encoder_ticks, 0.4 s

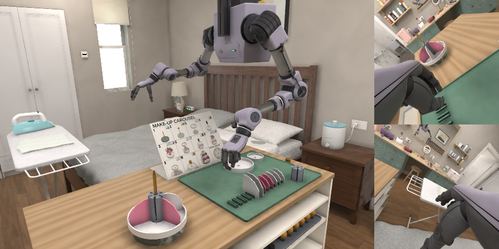R joints -23 54 126 19 -51 44, 438 -412 345, 19 2 -98, 98 -7 19, 96, tips 15 -12 123, 26 105 124, 5 106 125, -16 106 122, -40 102 103. L joints -40 -2 118 -15 -42 21, 246 290 144, 1 1 -100, -97 -25 -1, 12, tips 15 -33 124, 22 -60 126, 5 -60 125, -11 -40 66, -27 -38 59. Torso joints 679. Base. Camera 787 1144 603, -37 -89 -26, -92 39 -4
1789,2667,3482,2266,1470,2547,96,15,-12,123,26,105,124,5,106,125,-16,106,122,-40,102,103,1594,2027,3388,1882,1571,2282,12,15,-33,124,22,-60,126,5,-60,125,-11,-40,66,-27,-38,59,679,0,0,2048

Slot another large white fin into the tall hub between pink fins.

1791,2664,3483,2264,1469,2545,96,15,-12,123,26,105,124,5,106,125,-16,106,122,-40,102,103,1445,2056,3444,2045,1678,2063,12,15,-33,124,21,-60,126,5,-60,125,-11,-40,66,-27,-38,59,679,0,0,2048
